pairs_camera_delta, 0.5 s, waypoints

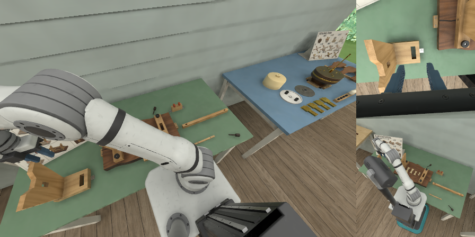R -550 157 485, 1 58 82, 92 -33 23, 41. Base. Camera 777, 0 -59 -81

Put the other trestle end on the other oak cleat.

position x=-84 y=+100 z=-12 rotation rx=+0.0 ry=-0.1 rz=+0.7 | base forward=+0 left=+0 turn_left=+0.0
